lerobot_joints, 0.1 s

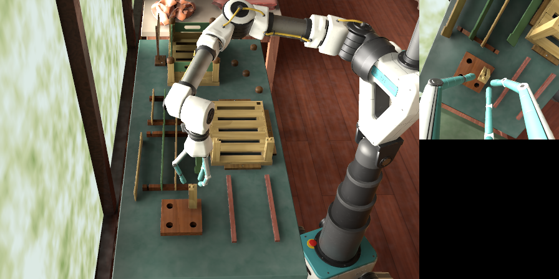R joints 103 28 -118 77 -74 72 62, 597 -99 152, 0 0 -100, -95 31 0, 31, tips 0 -44 199, 9 5 200, -10 5 200. Torso joints 415. Base. Camera 949 829 1328, -27 -65 -71, -93 36 2
{"j1.pos": 103.3, "j2.pos": 28.0, "j3.pos": -117.6, "j4.pos": 77.2, "j5.pos": -73.9, "j6.pos": 71.9, "j7.pos": 62.0, "grip.pos": 18, "thumb_x.pos": 0.0, "thumb_y.pos": -44.4, "thumb_z.pos": 199.4, "index_x.pos": 9.2, "index_y.pos": 5.3, "index_z.pos": 199.8, "middle_x.pos": -9.7, "middle_y.pos": 5.4, "middle_z.pos": 199.8, "t1.pos": 415.5, "forward.pos": 0.0, "left.pos": 0.0, "turn_left.pos": 0.0}

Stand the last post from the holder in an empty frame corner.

{"j1.pos": 103.0, "j2.pos": 27.9, "j3.pos": -117.7, "j4.pos": 76.9, "j5.pos": -73.8, "j6.pos": 71.8, "j7.pos": 62.6, "grip.pos": 18, "thumb_x.pos": 0.0, "thumb_y.pos": -44.3, "thumb_z.pos": 199.5, "index_x.pos": 9.1, "index_y.pos": 5.2, "index_z.pos": 199.8, "middle_x.pos": -9.6, "middle_y.pos": 5.4, "middle_z.pos": 199.8, "t1.pos": 415.5, "forward.pos": 0.1, "left.pos": -0.2, "turn_left.pos": 0.0}
